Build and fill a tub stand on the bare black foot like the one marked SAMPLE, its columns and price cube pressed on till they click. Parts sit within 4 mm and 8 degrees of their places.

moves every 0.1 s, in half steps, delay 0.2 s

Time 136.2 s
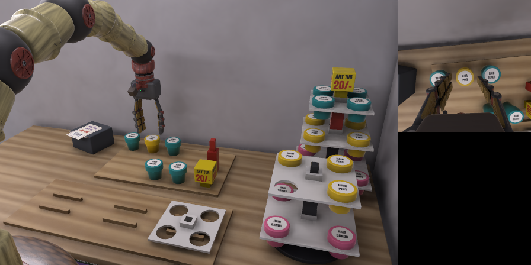C526 R450626528500600500594500465069e429515431

R504496493
hold
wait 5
R500508497
R500518497
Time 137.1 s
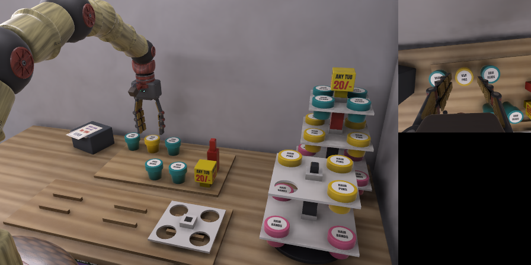C526 R451626527500600500594500465069e430515431

R500528497
R501526499
R501520496
R501512496501500501486
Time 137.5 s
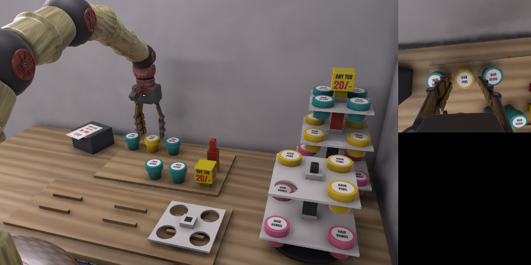C526 R451632527500600500594500465069e430518433

R501504496
R501502496
hold
hold
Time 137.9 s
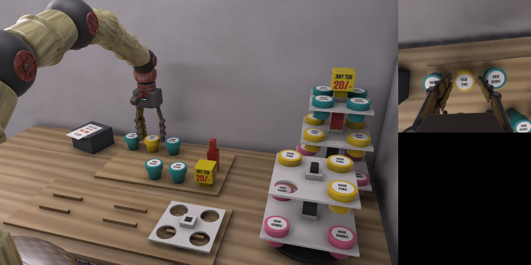C526 R451634527500600500594500465068e430519433

hold
hold
R500496497500500500496
hold
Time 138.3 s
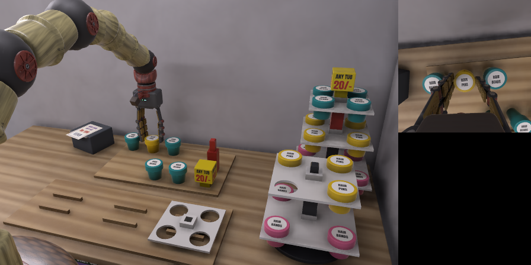C526 R451635527500600500594500465057e430519433

hold
R500480497
R500458494
R504430490
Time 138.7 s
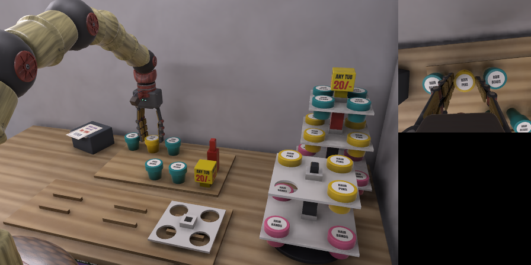C526 R451634527500600500594500465057e430519433

R509412484
R520402470
R534406452
R546418436
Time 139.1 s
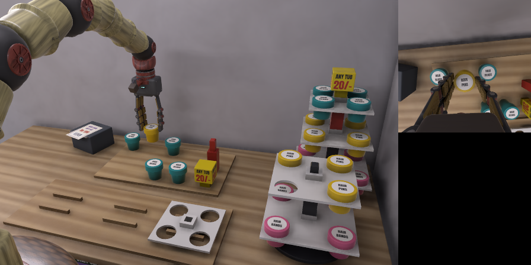C526 R453618525500600501594500465057e430508427

R553430426
R557444419
R560450416
R563458413
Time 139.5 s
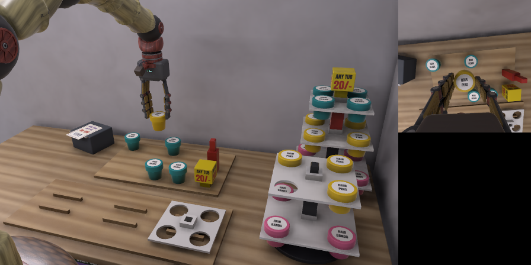C526 R463603511500600501594501465057e434493415

R564464412
R565472410
R565476410
R567480409
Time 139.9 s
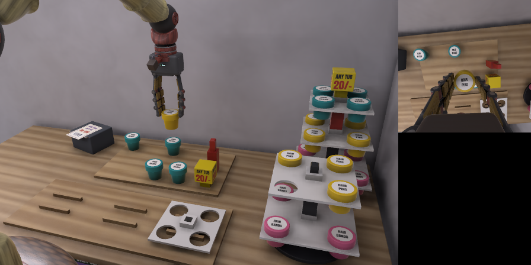C526 R476596493500600501594501465057e438483403

R567480409
R565482408
R565486408
R567488409
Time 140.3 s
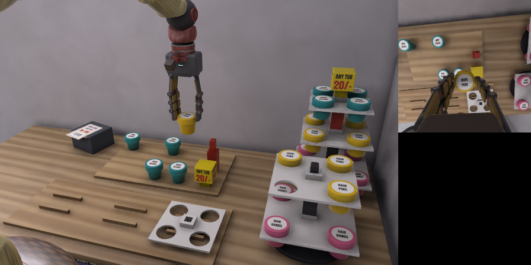C526 R490592475499600501594501465057e442476391

R567488409
R567490409
R565492408
R565494408
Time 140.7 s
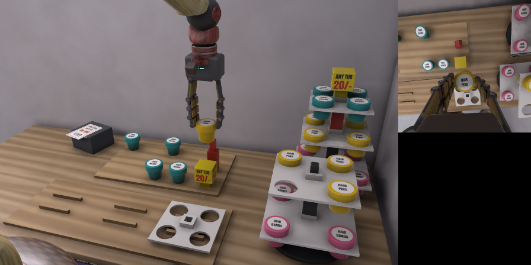C526 R505590456499600501594501465057e446472381

R564494409497500497500
R565494410
R565494410
R564496409
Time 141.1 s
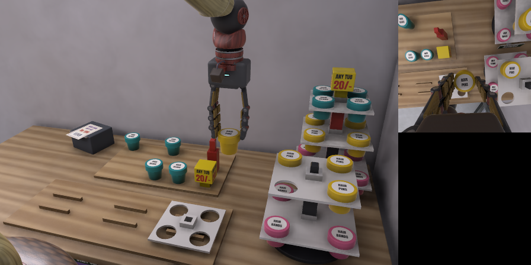C526 R519590437500600500594500465057e450470373

R562496410
R562496410
R561494415
R553494423
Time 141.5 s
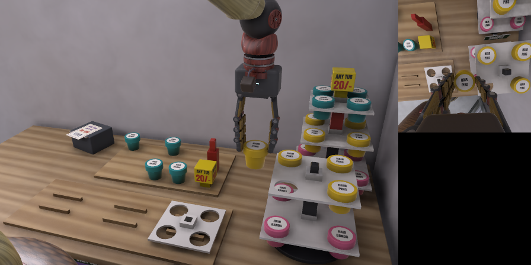C526 R533589418500600500594500465057e455470366

R543496436
R528496455
R518496473
R507494487
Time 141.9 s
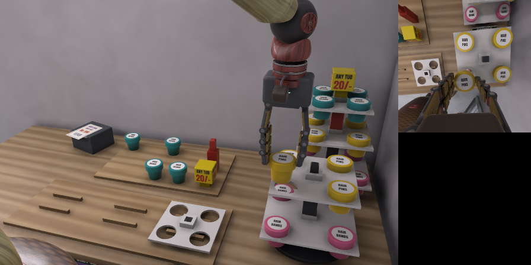C526 R543589405500600500594500465057e459471361

hold
hold
hold
hold
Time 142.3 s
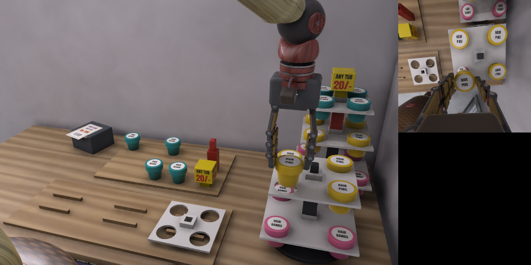C526 R544589403500600500594500465057e460471360

hold
R494496500
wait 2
R497496500
hold
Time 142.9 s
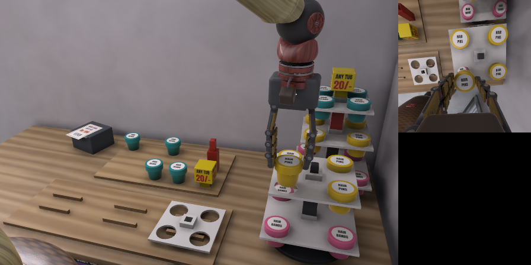C526 R544589404500600500594500465057e460471360

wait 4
R496508502
R496520502
R496530502
R497532500
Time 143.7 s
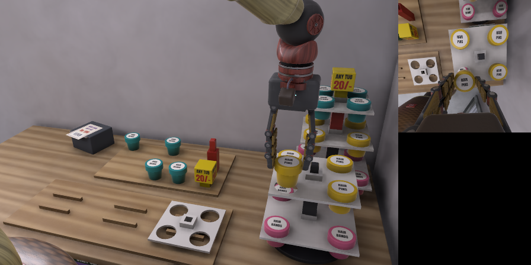C526 R544592404500600500594500465057e460472361

R496532499
R496530499
R496524499
R497516500500500500511
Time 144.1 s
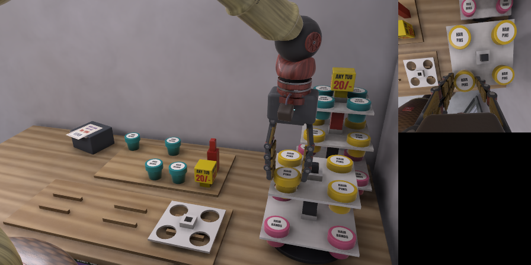C526 R544599404500600500594500465057e463474362

hold
R499498499
R497496497
hold
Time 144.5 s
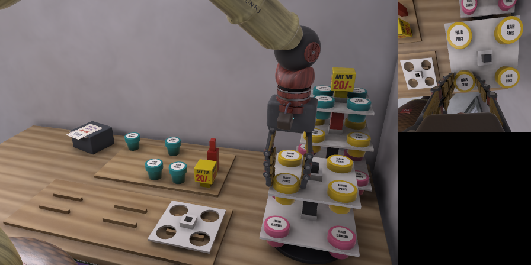C526 R544601404500600500594500465057e464475363

hold
hold
hold
hold
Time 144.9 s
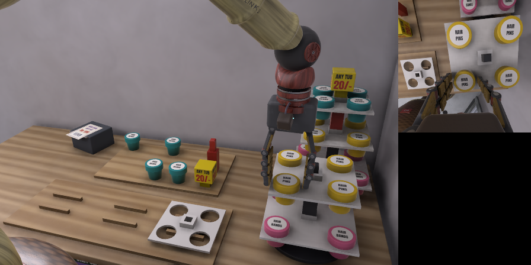C526 R544601404500600500594500465068e464475363

hold
R496480499
R496462502
R492452512
R484456526500498500478
R473470555
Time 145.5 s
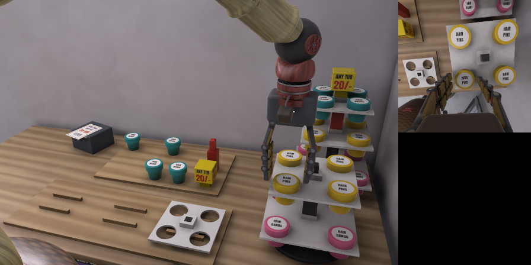C526 R543596405500600500594500465068e462473362

R464486582
R456502596
R452510600
R453514599503498500500
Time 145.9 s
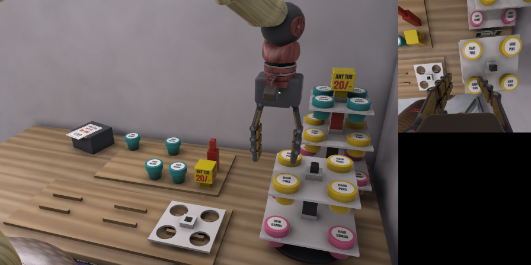C526 R537593420500600499594500465063e459473368

R455516598503496500500
R455520598
R453522599
R453522599503498500500
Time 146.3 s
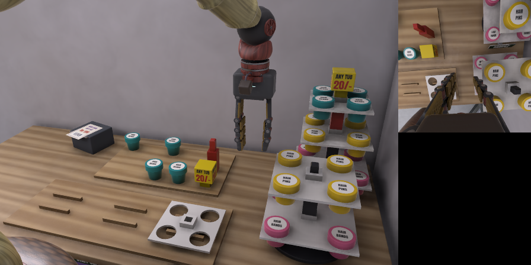C526 R527597441500600499594500467046e458477379

R453522599
R455524598503498500500
R456524599
R458524597503498500500
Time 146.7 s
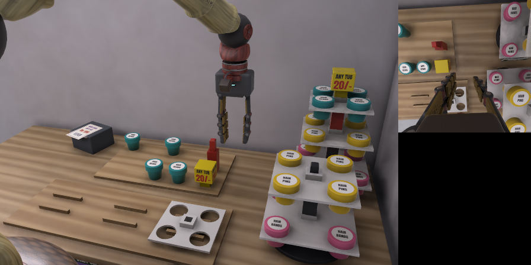C526 R518603462500600499595500468046e456483391

R458524595
R461522582500498500500
R468518569
R477510547503498500500
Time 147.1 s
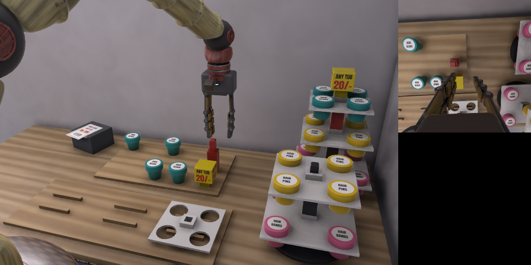C526 R509608482500600499595500469046e455492403

R485506527
R495498511
hold
hold
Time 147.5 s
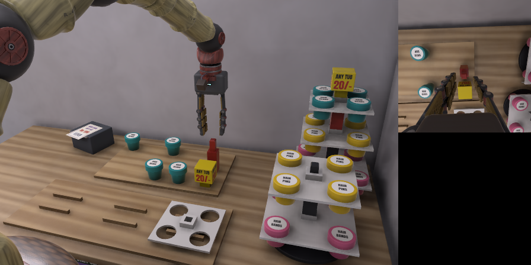C526 R505611490500600500595500470046e454496408

hold
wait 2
R501498496
hold
R501496496
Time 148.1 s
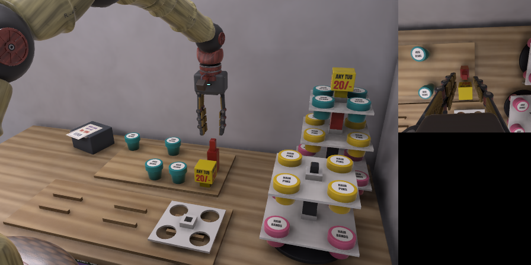C526 R506611490500600500595500470046e454496408

hold
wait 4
R499512499
R499528499
R497542497
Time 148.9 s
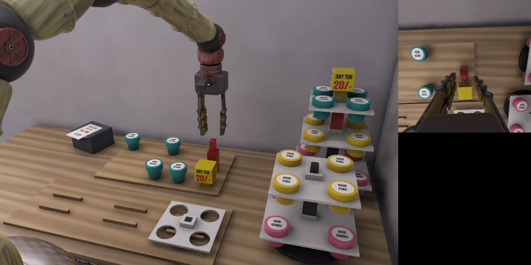C526 R506611490500600500595500470046e454496408

R500544497
R500548497
R500548497
R499546499
